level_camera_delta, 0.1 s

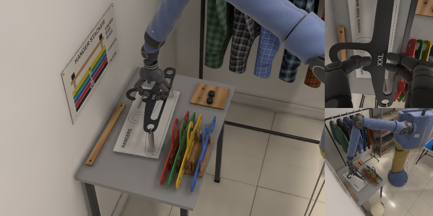R -93 1555 1638, 0 100 0, 97 0 -24, 35, tips 0 -30 159, 15 28 160, -15 28 160. Base. Camera 2504, -2 71 71, 100 3 0

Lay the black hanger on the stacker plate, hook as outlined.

R500507499500500500485t500506498i500495499m500494498 B500500500
